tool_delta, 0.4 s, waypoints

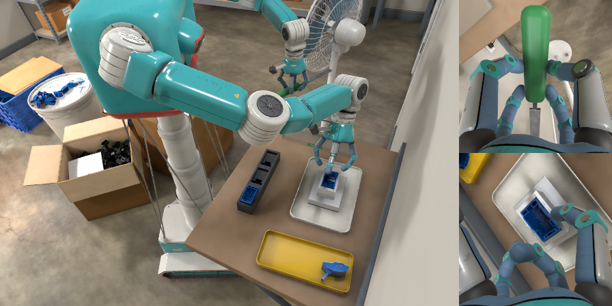R 221 691 585, -19 89 -42, 36 46 81, 71, tips 0 -102 103, 32 0 124, 0 -17 79, -32 0 123. L 164 690 966, 0 100 -1, -96 1 28, 33, tips 0 22 122, 24 0 122, 0 -24 122, -23 0 122. Base. Camera 813, -7 72 69, 99 10 0

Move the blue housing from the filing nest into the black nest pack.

R501499500500501501501t500501501i501500500m500500501r500500500 L501500500500500500485t501475485i463498473m505536476r534498477 B501500498
